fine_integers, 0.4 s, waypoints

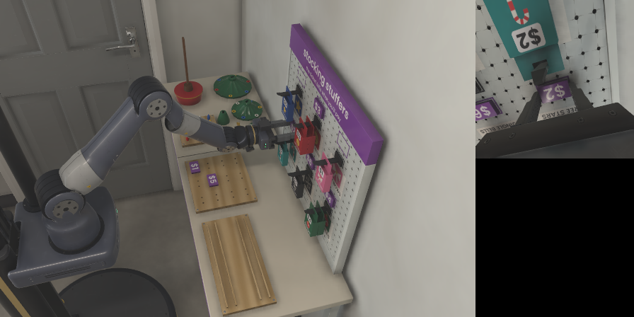R 788 136 227, 100 -2 -1, 2 100 0, 55. Base. Camera 335 -869 1177, 18 68 -71, 97 -26 0
78758,13612,22674,163,15795,-181,5466,0,0,0

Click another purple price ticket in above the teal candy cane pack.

78227,13545,22672,170,15777,-192,6866,-42,-6,1
